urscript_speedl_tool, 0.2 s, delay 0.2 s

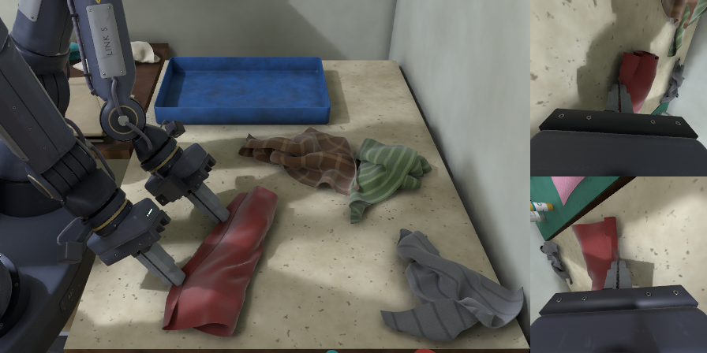R -134 590 560, 60 78 -14, -77 62 18, 2. L -76 591 702, 64 75 -15, 73 -66 -17, 2. Base. Camera 611, 0 59 81, 100 0 0

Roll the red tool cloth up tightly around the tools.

speedl(in_tool([-0.002, 0.004, -0.030, -0.05, -0.03, -0.01]), a=5) # right
rq_move(222) # right
speedl(in_tool([0.001, -0.005, -0.032, 0.03, 0.00, -0.02]), a=5) # left
rq_move(223) # left
set_base([0.000, 0.000, 0.00])
